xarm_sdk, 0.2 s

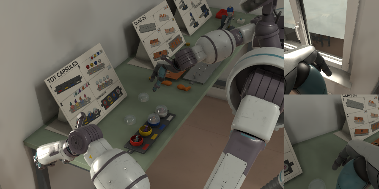R 644 -335 90, 41 25 -88, 53 -85 0, 43, tips 22 15 153, 21 101 155, 9 54 92. L 715 401 137, 30 -39 -87, -79 -62 0, 40, tips 22 -17 153, 22 -99 155, 8 -54 92. Camera -48 1286 1113, 36 -77 -53, -91 -42 -1
right.set_servo_cartesian([644.5, -335.3, 90.0, 179.8, -28.9, 32.2])
right.set_gripper_position(306)
right.move_thumb(21.6, 14.7, 153.4)
right.move_index(21.4, 101.5, 154.9)
right.move_middle(8.6, 54.4, 92.5)
left.set_servo_cartesian([715.4, 400.8, 136.8, 179.7, -29.8, -51.8])
left.set_gripper_position(284)
left.move_thumb(21.6, -16.6, 153.3)
left.move_index(21.6, -99.5, 154.8)
left.move_middle(8.5, -54.1, 92.5)

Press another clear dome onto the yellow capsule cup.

right.set_servo_cartesian([664.1, -327.4, 61.2, 179.8, -28.8, 32.2])
right.set_gripper_position(305)
right.move_thumb(21.2, 14.2, 153.4)
right.move_middle(8.7, 54.4, 92.6)
left.set_servo_cartesian([715.5, 401.1, 136.5, 179.7, -29.7, -51.8])
left.set_gripper_position(283)
left.move_thumb(21.6, -16.7, 153.3)
left.move_index(21.6, -99.3, 154.8)
left.move_middle(8.5, -54.6, 91.8)
